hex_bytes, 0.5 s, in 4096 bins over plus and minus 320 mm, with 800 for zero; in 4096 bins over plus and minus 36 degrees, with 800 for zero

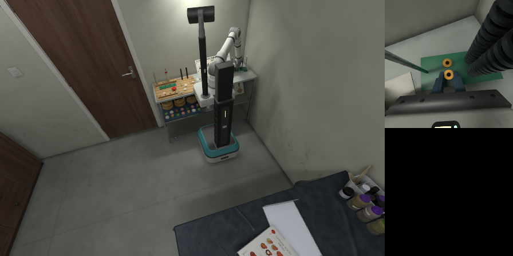R 436 1176 2005, 5 82 57, 100 -2 -6, 21. Base. Camera 2014, -8 74 67, 99 11 0

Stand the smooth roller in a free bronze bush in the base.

8198017DC800800800B05800800800
